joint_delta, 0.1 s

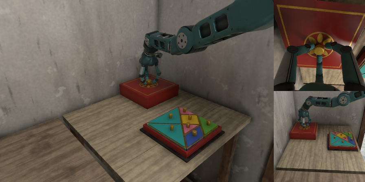R joints -11 57 32 -10 -50 -164, 708 104 85, 0 1 -100, -100 2 0, 37, tips 0 -25 152, 24 14 152, -24 14 152. Torso joints 658. Base. Camera -234 416 489, 88 -23 -42, -27 -96 -3

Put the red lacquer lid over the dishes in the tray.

R500503487498511503492t500505500i496498500m504498500 B500500500
